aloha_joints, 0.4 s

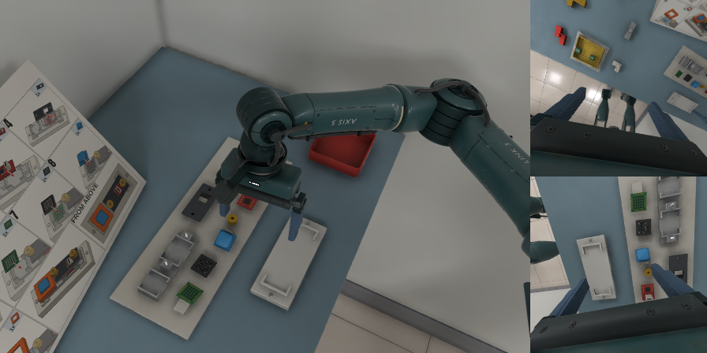R joints 76 62 -67 95 -87 98 -46, 466 -325 96, -2 15 -99, 98 -18 -5, 110. L joints 135 11 -119 61 -44 97 -139, 507 89 328, 0 0 -100, 0 -100 0, 110. Torso joints 379. Base. Camera 393 62 739, 10 -59 -80, -98 -22 4
[2.349, 0.199, -2.084, 1.069, -0.769, 1.701, -2.421, 1.00, 1.332, 1.077, -1.165, 1.664, -1.527, 1.715, -0.809, 1.00, 0.379, 0.000, 0.000, 0.000]

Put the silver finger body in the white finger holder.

[2.348, 0.201, -2.084, 1.075, -0.769, 1.696, -2.418, 1.00, 1.464, 0.977, -1.308, 1.643, -1.588, 1.734, -0.662, 1.00, 0.381, 0.000, 0.000, 0.000]
